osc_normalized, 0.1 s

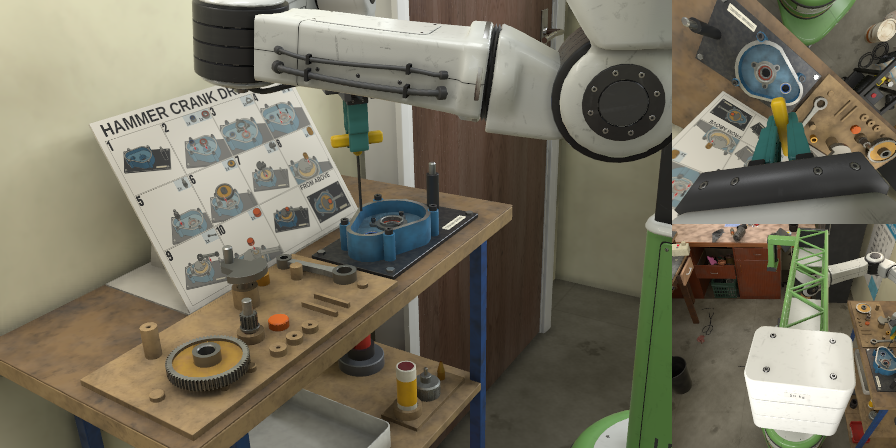R 174 -465 1051, 1 0 -100, 59 81 1, 15. Base. Camera 983 283 1376, -65 -65 -38, -68 73 -7

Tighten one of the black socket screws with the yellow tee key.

[-0.142, 0.006, -0.013, -0.007, 0.002, 0.218, 1.00, 0.000, 0.000, 0.000]
